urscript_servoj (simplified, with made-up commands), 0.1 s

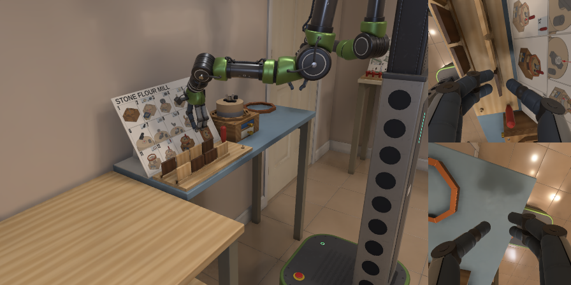R joints 29 -8 102 32 -70 124, 435 -356 962, 0 0 -100, -93 -38 0, 26, tips 0 -22 146, 12 20 147, -12 21 147. L joints 25 0 93 30 -64 132, 494 360 957, 0 -2 -100, 96 -29 1, 18, tips 0 18 146, 12 -17 147, -12 -17 147. Torso joints 834. Base. Camera -306 1272 1387, 57 -73 -38, -79 -61 -3
right: servoj([0.5125, -0.1365, 1.7787, 0.5661, -1.2171, 2.1562])
right: rq_move(203)
right: set_thumb([0.000, -0.022, 0.146])
right: set_index([0.012, 0.020, 0.147])
right: set_middle([-0.012, 0.021, 0.147])
left: servoj([0.4445, 0.0004, 1.6207, 0.5198, -1.1250, 2.2965])
left: rq_move(218)
left: set_thumb([0.000, 0.018, 0.146])
left: set_index([0.012, -0.017, 0.147])
left: set_middle([-0.012, -0.017, 0.147])
set_torso([0.834])
set_base([0.000, 0.000, 0.0000])

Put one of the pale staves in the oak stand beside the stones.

right: set_thumb([0.000, -0.023, 0.145])
right: set_index([0.012, 0.021, 0.147])
right: set_middle([-0.012, 0.022, 0.147])
left: servoj([0.5043, -0.0026, 1.5480, 0.4066, -0.9542, 2.4807])
left: rq_move(217)
left: set_thumb([0.000, 0.019, 0.145])
left: set_middle([-0.012, -0.018, 0.147])
set_base([0.000, 0.000, 0.0001])
